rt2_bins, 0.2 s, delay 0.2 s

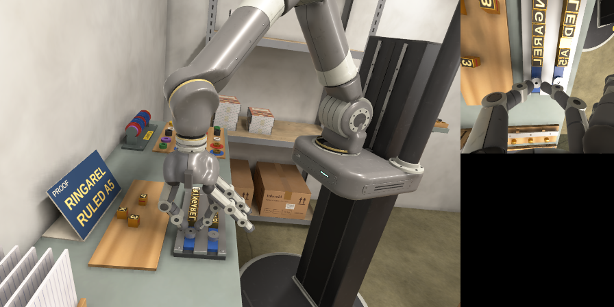R 554 133 62, -7 3 -100, -93 36 7, 12, tips 0 -19 176, 30 124 157, 0 16 178, -30 124 157. Base. Camera 726 636 463, -40 -83 -39, -91 38 13

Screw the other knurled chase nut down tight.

0 128 128 128 128 128 128 234 128 128 128 128 128 128 128 128 128 128 128 128 128 128 128
